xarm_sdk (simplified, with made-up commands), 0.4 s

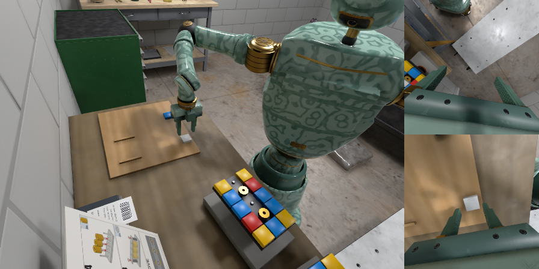R 298 -429 65, 0 0 -100, -76 65 0, 49. L 506 355 257, 0 0 -100, 0 100 0, 110. Base. Camera 882 -148 625, -70 -25 -67, -40 91 7
right.set_servo_cartesian([298.2, -428.6, 64.7, 179.9, 0.1, -130.8])
right.set_gripper_position(381)
left.set_servo_cartesian([506.1, 355.4, 257.3, 179.9, 0.0, -180.0])
left.set_gripper_position(850)
base.move(0.0, 0.0, 0.0)

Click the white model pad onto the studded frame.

right.set_servo_cartesian([298.7, -428.1, 34.9, 179.9, 0.1, -130.8])
left.set_servo_cartesian([506.3, 355.4, 257.2, 179.9, 0.0, -180.0])
